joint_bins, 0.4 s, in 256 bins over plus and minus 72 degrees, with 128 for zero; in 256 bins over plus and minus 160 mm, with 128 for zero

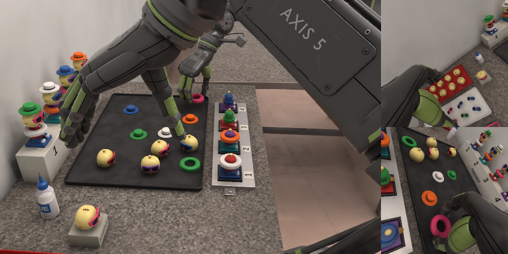R joints 96 70 -121 106 95 -29 -16, 454 -286 43, 0 0 -100, 70 71 0, 42, tips 15 18 124, 24 75 126, 6 75 125, -10 40 62, -21 39 56. L joints 88 64 -60 108 72 -89 40, 499 307 302, 0 0 -100, -100 0 0, 96, tips 15 12 123, 21 -106 124, 4 -106 125, -13 -107 122, -28 -104 102. Torso joints 402. Base. Camera 398 653 530, 7 -84 -54, -100 -8 0

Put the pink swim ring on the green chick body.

139 132 129 159 92 115 179 72 128 128 128 128 128 128 128 128 128 128 128 126 127 128 127 128 128 128 128 128 128 128 255 128 128 128 128 128 128 128 128 128 128 128 128 128 128 128 127 128 128 128
